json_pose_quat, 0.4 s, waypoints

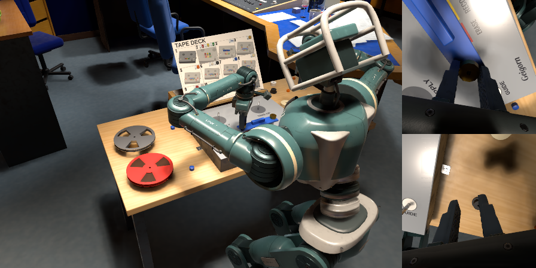R 349 -401 177, 0 0 -100, 26 -97 0, 26. L 355 -23 134, 0 0 -100, -51 86 0, 26. Base. Camera -332 768 838, 62 -52 -59, -65 -76 -2
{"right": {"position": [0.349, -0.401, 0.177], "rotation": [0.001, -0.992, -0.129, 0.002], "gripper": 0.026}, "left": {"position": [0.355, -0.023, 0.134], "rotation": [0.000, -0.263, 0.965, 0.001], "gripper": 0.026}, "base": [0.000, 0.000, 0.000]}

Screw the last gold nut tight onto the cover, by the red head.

{"left": {"position": [0.355, -0.024, 0.135], "rotation": [0.000, 0.175, 0.985, 0.001], "gripper": 0.001}}
